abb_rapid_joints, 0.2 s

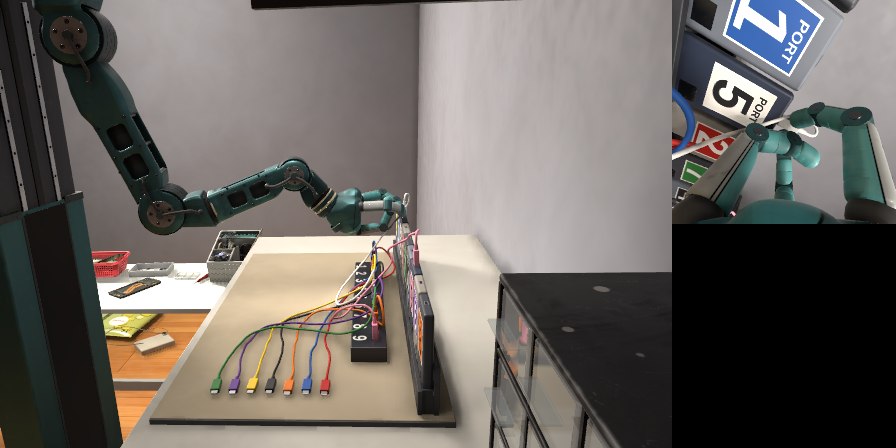R joints -20 13 97 -4 -66 5, 644 183 156, 96 25 -10, 10 3 100, 23, tips 0 28 108, 14 8 137, -14 8 137. Torso joints 731. Base. Camera 759 -858 436, -23 93 -27, 97 24 -3
MoveAbsJ [-19.9,13.4,96.9,-4.1,-66.2,5.2], vmax, fine, tool0;
g_MoveTo 23.3;
Set_thumb [0.0,27.9,107.9];
Set_index [13.9,8.0,137.0];
Set_middle [-13.8,8.0,136.7];
Set_torso [730.8];
Set_base [0.0,0.0,0.0];

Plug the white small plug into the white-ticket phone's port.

MoveAbsJ [-20.4,10.5,101.7,-4.4,-68.1,5.5], vmax, fine, tool0;
g_MoveTo 20.6;
Set_thumb [0.0,28.0,106.9];
Set_index [11.9,7.0,138.0];
Set_middle [-11.8,7.0,137.7];
Set_base [-0.1,0.0,0.0];
